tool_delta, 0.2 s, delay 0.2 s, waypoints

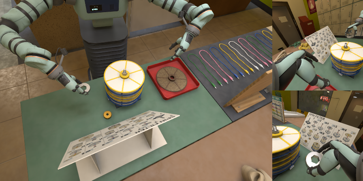R -183 590 373, 41 87 28, 56 0 -83, 33, tips 12 8 104, 13 70 106, 5 37 53. L 214 515 546, -50 87 4, 7 0 100, 42, tips 13 -2 104, 13 -77 106, 6 -36 62. Base. Camera 772, 7 84 53, 100 -9 0

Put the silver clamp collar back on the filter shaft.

R599507503507501488485t501519497i502480497m500500500 L499500500500500500501m500499499 B500500500
